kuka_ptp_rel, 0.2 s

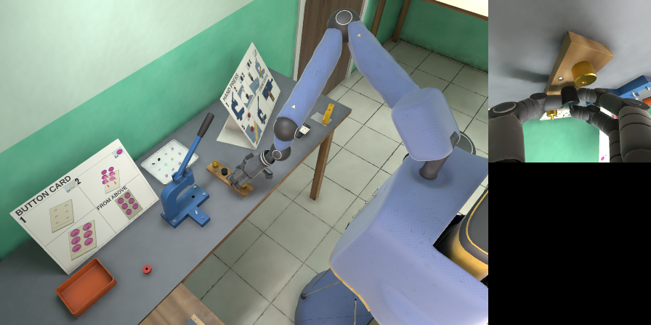R joints 110 17 -119 129 -40 -40 78, 659 152 42, 54 46 -71, -45 87 22, 15, tips 0 -22 158, 15 20 160, -15 11 157. Torso joints 552. Camera -38 702 1238, 47 -41 -78, -69 -73 -3

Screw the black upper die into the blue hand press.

PTP_REL {A1 0.53, A2 0.16, A3 0.46, A4 0.20, A5 -0.56, A6 0.59, A7 0.50}
GRIP(0.0)
SET_thumb({thumb_x 0.0, thumb_y -1.4, thumb_z 0.7})
SET_index({index_x 0.0, index_y 0.0, index_z 0.9})
SET_middle({middle_x 0.0, middle_y 1.1, middle_z 0.3})
